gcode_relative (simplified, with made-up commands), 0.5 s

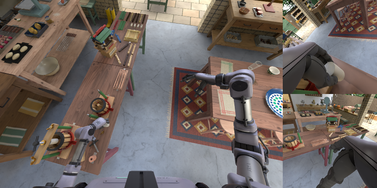R 461 -292 459, -26 42 -87, 86 52 0, 96, tips 15 -12 123, 26 105 124, 5 106 125, -16 106 122, -40 102 103. L 268 325 86, 0 0 -100, -74 67 0, 32, tips 15 -21 124, 22 -68 126, 5 -68 125, -11 -40 62, -27 -37 57. Base. Head 0 69. Camera 216 0 981, 36 0 -93, 0 -100 0

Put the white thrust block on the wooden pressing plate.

T2 G91 G1 X24.6 Y9.6 Z104.2 A0.0 B0.0 C0.0 S16.5
T2 M100 (thumb) 0.8 -7.5 -3.1
T2 M100 (index) 0.0 4.2 -1.0
T2 M100 (middle) 0.0 3.5 -2.1
T2 M100 (ring) -0.1 -1.0 -4.5
T2 M100 (little) -0.1 -1.0 -3.7
